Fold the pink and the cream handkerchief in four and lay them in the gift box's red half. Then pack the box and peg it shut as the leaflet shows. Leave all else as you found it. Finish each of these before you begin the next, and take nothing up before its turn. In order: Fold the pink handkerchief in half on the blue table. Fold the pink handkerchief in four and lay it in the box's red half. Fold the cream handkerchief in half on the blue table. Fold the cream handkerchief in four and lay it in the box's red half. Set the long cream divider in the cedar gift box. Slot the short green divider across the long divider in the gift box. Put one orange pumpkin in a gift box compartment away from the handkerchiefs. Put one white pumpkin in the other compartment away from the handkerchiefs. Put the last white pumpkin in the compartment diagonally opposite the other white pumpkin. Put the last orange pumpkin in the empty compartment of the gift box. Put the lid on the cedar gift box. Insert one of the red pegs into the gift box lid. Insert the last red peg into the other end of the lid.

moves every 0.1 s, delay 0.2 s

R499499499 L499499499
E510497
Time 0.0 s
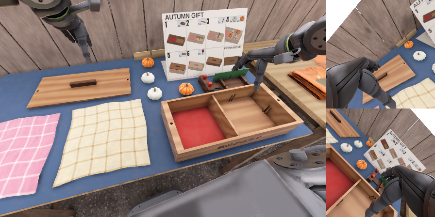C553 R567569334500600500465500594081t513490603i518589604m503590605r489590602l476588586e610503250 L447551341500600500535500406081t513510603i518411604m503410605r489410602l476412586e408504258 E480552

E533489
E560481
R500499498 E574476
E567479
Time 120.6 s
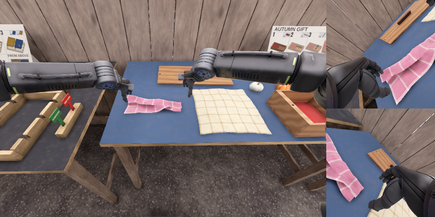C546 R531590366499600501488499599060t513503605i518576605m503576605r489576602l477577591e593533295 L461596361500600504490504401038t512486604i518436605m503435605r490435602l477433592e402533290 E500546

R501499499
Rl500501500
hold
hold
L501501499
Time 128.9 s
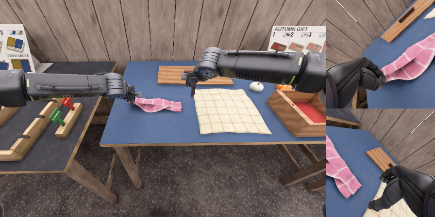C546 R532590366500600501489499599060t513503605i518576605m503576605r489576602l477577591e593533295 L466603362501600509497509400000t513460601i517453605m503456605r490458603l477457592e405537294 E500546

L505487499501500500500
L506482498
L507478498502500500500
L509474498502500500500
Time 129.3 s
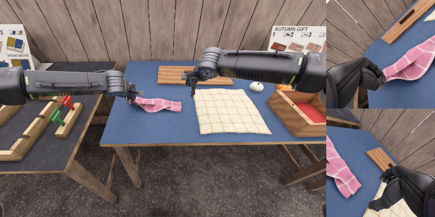C546 R532590366500600501489499599060t513503605i518576605m503576605r489576602l477577591e593533295 L468599362501600509497509400000t513460601i517453605m503456605r490458603l477457592e406536294 E500546

L510471498502500501500e506485500
L510469498503500500500e507483500
L510467498
L510466498503500500500
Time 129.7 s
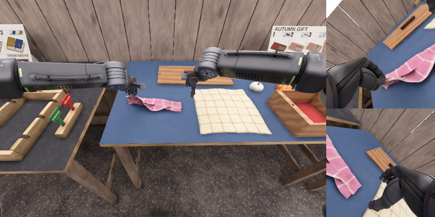C546 R532590366500600501489499599060t513503605i518576605m503576605r489576602l477577591e593533295 L471590362500599512497512401000t513460601i517453605m503456605r490458603l477457592e407531293 E500546

L509466498
L508466498503500500500
L508465498503500500500
L508466498503500500500
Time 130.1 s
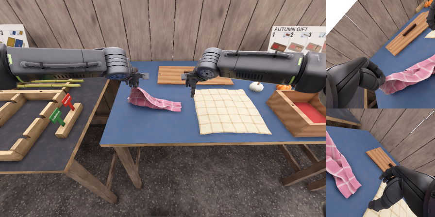C546 R532590366500600501489499599060t513503605i518576605m503576605r489576602l477577591e593533295 L474578362500599515497515401000t513460601i517453605m503456605r490458602l477457592e409526292 E500546

L508465498e507484497
L508466498502500500500e508484497
L508465498503500500500e507484496
L507465497503500500500
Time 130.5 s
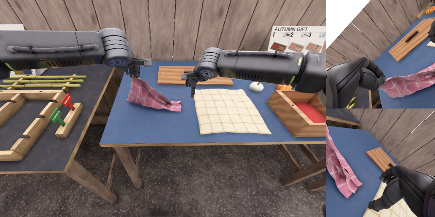C546 R532590366500600501489499599060t513503605i518576605m503576605r489576602l477577591e593533295 L477566362500598518497518402000t513460601i517453605m503456605r490458602l477457592e411521291 E500546

L506465497503500500500
L506465497503500500500
L506465498
L505465498503500500500
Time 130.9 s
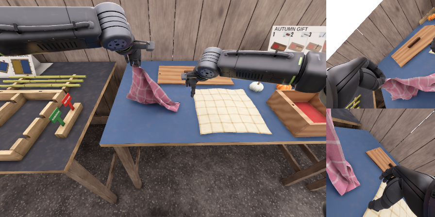C546 R532590366500600501489499599060t513503605i518576605m503576605r489576602l477577591e593533295 L479554361500598521497521402000t513460601i517453605m503456605r490458602l477457592e412515290 E500546

L505466497e508486496
L505467497503500500500e508485495
L505468497e509482493
L504470498502500500500e510481492
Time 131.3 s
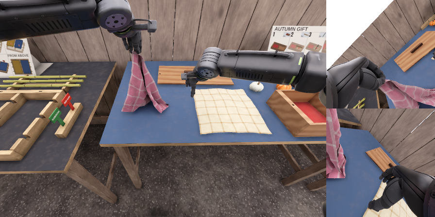C546 R532590366500600501489499599060t513503605i518576605m503576605r489576602l477577591e593533295 L481542361500597524497524403000t513460601i517453605m503456605r490458602l477457592e415511288 E500546

L503472498e509483492
L502477498
L502481498
L501486498
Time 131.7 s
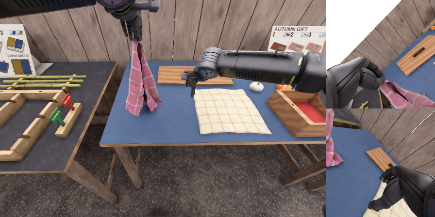C546 R532590366500600501489499599060t513503605i518576605m503576605r489576602l477577591e593533295 L482532361500597526497526403000t513460601i517453605m503456605r490458602l477457592e418505285 E500546

L501491498
L501494499
L500497499
hold
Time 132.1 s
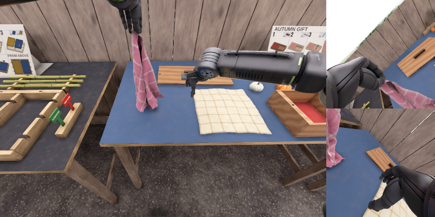C546 R532590366500600501489499599060t513503605i518576605m503576605r489576602l477577591e593533295 L483528360500597526497526403000t513460601i517453605m503456605r490458602l477457592e419504285 E500546

hold
hold
hold
hold
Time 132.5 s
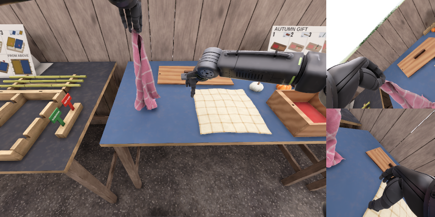C546 R532590366500600501489499599060t513503605i518576605m503576605r489576602l477577591e593533295 L483528360500597526497526403000t513460601i517453605m503456605r490458602l477457592e419504285 E500546

hold
L499500499
hold
hold
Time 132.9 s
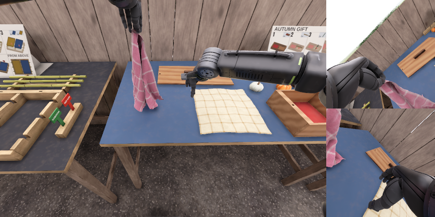C546 R532590366500600501489499599060t513503605i518576605m503576605r489576602l477577591e593533295 L483528360500597526497526403000t513460601i517453605m503456605r490458602l477457592e419504285 E500546

L500500498
hold
hold
hold
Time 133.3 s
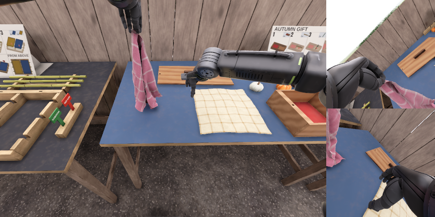C546 R532590366500600501489499599060t513503605i518576605m503576605r489576602l477577591e593533295 L483529360500597526497526403000t513460601i517453605m503456605r490458602l477457592e418504285 E500546

hold
L500499499
hold
hold
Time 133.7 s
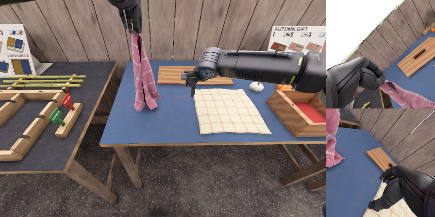C546 R532590366500600501489499599060t513503605i518576605m503576605r489576602l477577591e593533295 L483529360500597526497526403000t513460601i517453605m503456605r490458602l477457592e418504285 E500546

hold
hold
hold
hold
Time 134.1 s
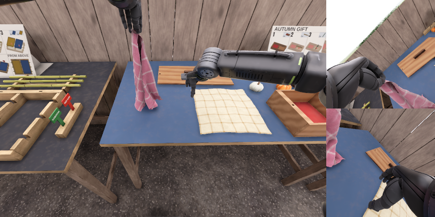C546 R532590366500600501489499599060t513503605i518576605m503576605r489576602l477577591e593533295 L483529360500597526497526403000t513460601i517453605m503456605r490458602l477457592e418504285 E500546

hold
hold
hold
hold
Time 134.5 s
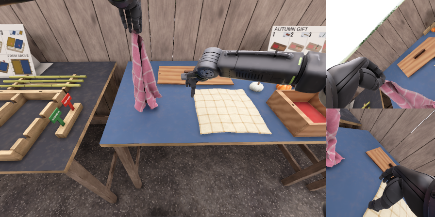C546 R532590366500600501489499599060t513503605i518576605m503576605r489576602l477577591e593533295 L483529360500597526497526403000t513460601i517453605m503456605r490458603l477457592e418504285 E500546

hold
hold
hold
hold
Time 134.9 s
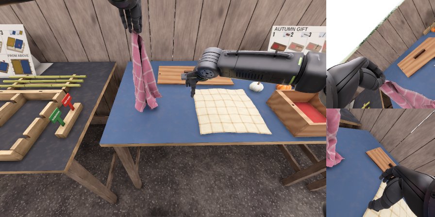C546 R532590366500600501489499599060t513503605i518576605m503576605r489576602l477577591e593533295 L483529360500597526497526403000t513460601i517453605m503456605r490458602l477457592e418504285 E500546

hold
hold
hold
hold
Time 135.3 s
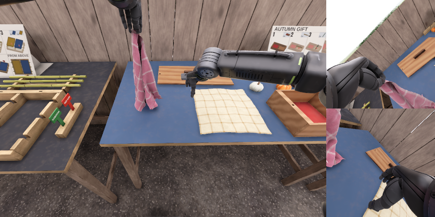C546 R532590366500600501489499599060t513503605i518576605m503576605r489576602l477577591e593533295 L483529360500597526497526403000t513460601i517453605m503456605r490458602l477457592e418504285 E500546

hold
hold
hold
hold
hold
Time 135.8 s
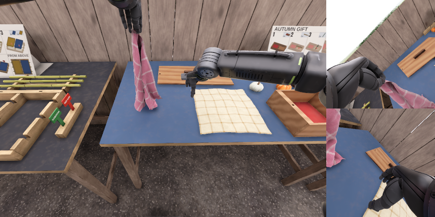C546 R532590366500600501489499599060t513503605i518576605m503576605r489576602l477577591e593533295 L483529360500597526497526403000t513460601i517453605m503456605r490458603l477457592e418504285 E500546

hold
hold
hold
hold
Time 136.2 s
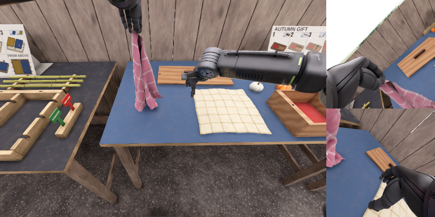C546 R532590366500600501489499599060t513503605i518576605m503576605r489576602l477577591e593533295 L483529360500597526497526403000t513460601i517453605m503456605r490458602l477457592e418504285 E500546

hold
hold
hold
hold
